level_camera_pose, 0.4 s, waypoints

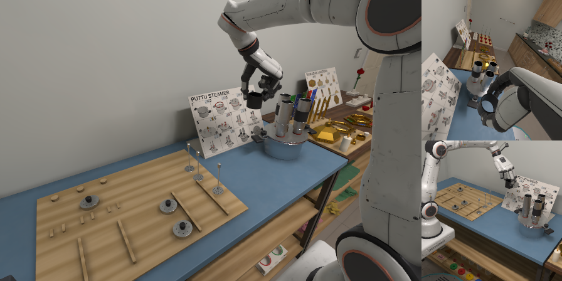R 179 243 768, -7 97 25, 98 2 21, 53, tips 21 29 176, 34 103 178, 9 102 178, -15 61 80, -31 59 72. Base. Camera 571, 1 50 86, 100 -2 0
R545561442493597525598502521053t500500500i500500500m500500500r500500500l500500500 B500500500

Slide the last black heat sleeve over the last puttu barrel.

R579551459498597526600501504038t501510499i499495499m500495499l501499501
